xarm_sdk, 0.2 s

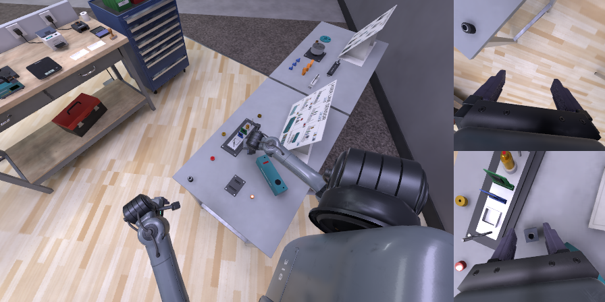R 328 -533 51, 17 -33 -93, -89 -45 0, 56. L 464 -9 147, -1 -5 -100, -56 83 -3, 94. Base. Camera 193 -55 896, 24 -40 -88, -86 -52 0
right.set_servo_cartesian([328.0, -532.9, 50.7, -179.9, -22.0, -63.3])
right.set_gripper_position(503)
left.set_servo_cartesian([464.0, -8.7, 146.9, -178.1, -1.9, -146.1])
left.set_gripper_position(850)
base.move(0.0, 0.0, 0.0)

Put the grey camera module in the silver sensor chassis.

right.set_servo_cartesian([327.2, -533.5, 32.6, -179.9, -22.0, -61.8])
left.set_servo_cartesian([464.0, -8.8, 146.9, -178.1, -1.9, -146.1])
base.move(0.0, 0.2, 0.0)
